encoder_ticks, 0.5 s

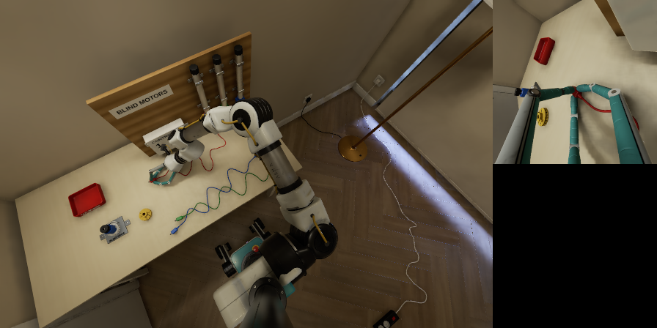R joints 126 6 -143 86 -131 -20 65, 644 186 15, 19 80 -57, -13 -56 -82, 9, tips 0 -7 199, 10 5 199, -13 5 199. Torso joints 219. Camera 174 -35 914, 30 -20 -93, -56 -83 0
3479,2118,424,3028,559,1816,2784,9,0,-7,199,10,5,199,-13,5,199,219

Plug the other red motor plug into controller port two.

3543,2217,478,3162,646,1972,2739,0,0,4,195,-4,-3,194,2,-2,194,219
